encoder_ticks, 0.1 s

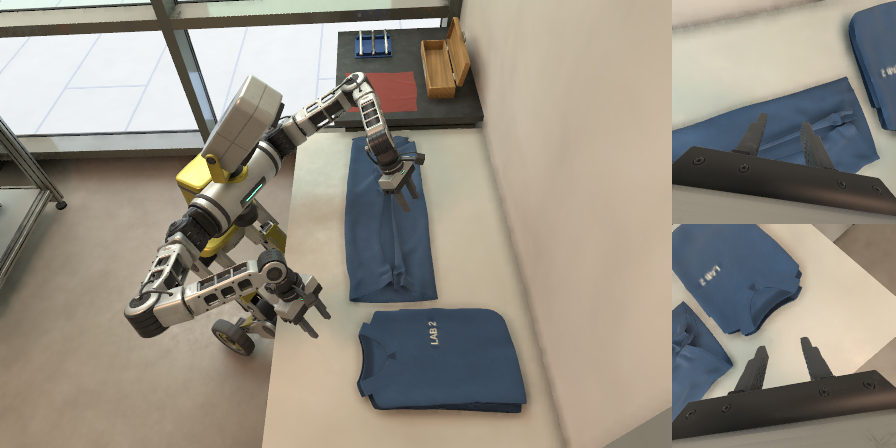R joints 125 57 -105 109 -90 79 52, 494 -252 945, 49 0 -87, -1 -100 0, 46. L joints 126 45 -107 100 -87 76 54, 524 200 955, 48 -1 -87, -2 -100 0, 46. Torso joints 226. Base. Camera 836 -629 1959, -36 51 -78, 86 51 -6
3472,2696,854,3286,1020,2952,2641,46,3481,2558,826,3188,1059,2918,2657,46,226,0,0,2048

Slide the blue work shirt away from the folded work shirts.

3461,2679,862,3290,1013,2931,2639,46,3470,2511,824,3159,1044,2916,2702,46,226,0,0,2048
